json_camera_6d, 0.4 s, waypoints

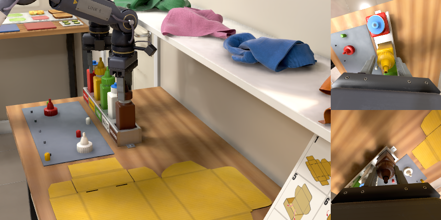R -121 -49 1522, 0 93 37, -29 36 -89, 44. L -221 -140 1748, -1 93 37, 100 -2 7, 56. Base. Camera 678, 0 -93 -37
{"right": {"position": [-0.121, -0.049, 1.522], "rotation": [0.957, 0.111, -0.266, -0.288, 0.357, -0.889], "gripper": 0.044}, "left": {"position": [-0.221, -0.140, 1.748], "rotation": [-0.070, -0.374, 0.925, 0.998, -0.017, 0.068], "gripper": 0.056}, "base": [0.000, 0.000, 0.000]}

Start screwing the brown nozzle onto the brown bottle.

{"right": {"position": [-0.121, -0.045, 1.524], "rotation": [0.307, 0.355, -0.883, -0.952, 0.110, -0.286], "gripper": 0.034}, "left": {"position": [-0.220, -0.141, 1.749], "rotation": [-0.827, -0.218, 0.518, 0.562, -0.306, 0.768], "gripper": 0.038}, "base": [0.000, 0.000, 0.000]}
